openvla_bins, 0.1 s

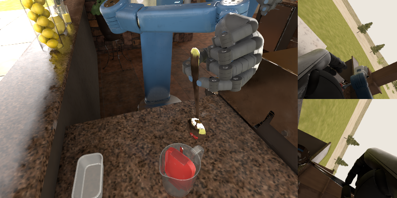R 90 -38 333, -84 48 -24, 49 49 -72, 0, tips 26 52 154, 26 79 156, 9 62 97, -14 58 87, -31 57 79. L 356 -395 587, -88 36 -32, -48 -68 56, 136, tips 21 15 175, 30 -148 177, 6 -149 178, -18 -150 173, -40 -147 146. Camera 1510, -4 -77 -63

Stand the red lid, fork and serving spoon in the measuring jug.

123 133 129 128 128 128 0 128 128 128 128 128 128 128 128 128 128 128 128 128 128 128 128 128 128 128 128 128 255 128 128 128 128 128 128 128 128 128 128 128 128 128 128 128
